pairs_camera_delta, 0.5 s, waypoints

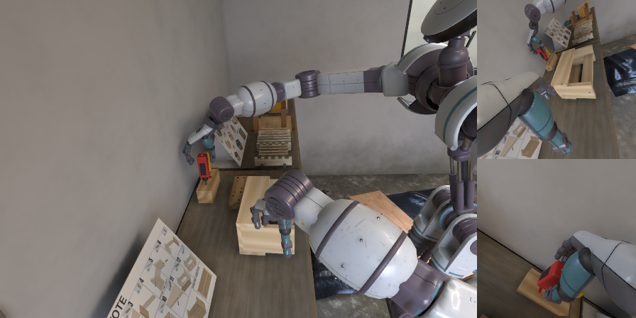R -165 3 1377, 10 87 49, -99 5 11, 74, tips 22 11 153, 30 105 155, 5 106 154. L 99 215 867, 9 87 49, 43 41 -80, 115, tips 21 10 153, 30 -125 154, 6 -125 155. Base. Camera 1704, -9 -87 -49

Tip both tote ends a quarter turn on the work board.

R: position x=-6 y=-53 z=-29 grip=+6 thumb thumb_x=+0 thumb_y=-3 thumb_z=+0 index index_x=+0 index_y=+3 index_z=+0 middle middle_x=+0 middle_y=+3 middle_z=+0 | L: position x=+0 y=+0 z=+0 grip=-1 thumb thumb_x=+0 thumb_y=-1 thumb_z=+0 index index_x=+0 index_y=+0 index_z=+0 | base forward=+0 left=+0 turn_left=+0.0
